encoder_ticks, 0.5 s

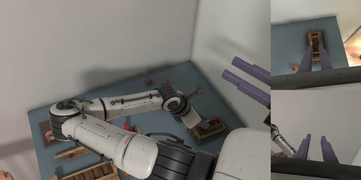R joints 26 -10 -42 134 -144 60 -17, 321 191 458, 25 96 14, 93 -28 23, 32. L joints 32 75 -54 121 67 -42 1, 449 242 67, 43 -41 -80, -68 -73 0, 19. Torso joints 392. Camera -224 171 938, 61 31 -73, 42 -91 -4
2345,1929,1575,3567,415,2730,1850,32,2408,2898,1433,3420,2815,1566,2055,19,392

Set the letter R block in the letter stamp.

2346,1929,1575,3567,415,2730,1850,33,2399,2897,1429,3415,2808,1577,2053,32,392
